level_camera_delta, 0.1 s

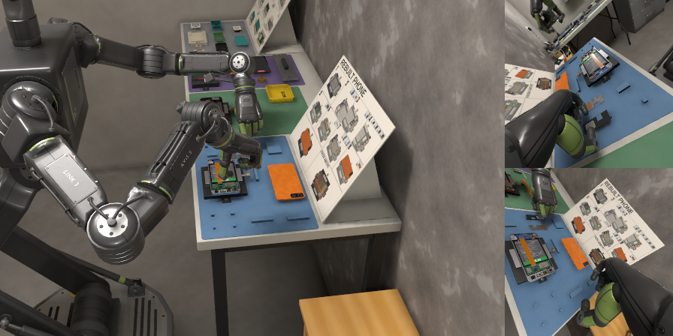R -34 725 1041, 0 100 0, 79 0 62, 25, tips 17 19 107, 17 74 108, 6 43 74, -10 41 66, -22 40 59. L -33 842 1395, 0 100 0, -15 0 99, 14, tips 17 -26 107, 17 -67 108, 6 -44 74, -10 -40 66, -21 -39 59. Base. Camera 868, 0 56 83, 100 1 0

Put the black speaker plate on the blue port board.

R500500500500500500501t500500500i500500500m500500500r500500500l500500499 L499507499500502500501t500501501i500500500m500500500r500500500l501500499 B500500500
